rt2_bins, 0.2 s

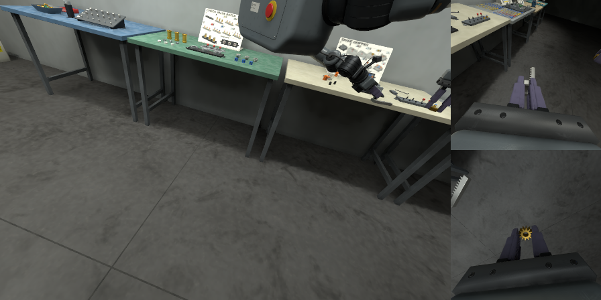R 555 -327 1035, 0 0 -100, 49 -87 0, 26. L 548 -121 994, 82 -39 -42, -43 -90 0, 12. Base. Camera -463 -615 1232, 38 68 -63, 91 -37 16

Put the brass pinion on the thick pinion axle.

0 128 128 128 128 128 128 255 128 128 128 128 128 128 255 168 111 148
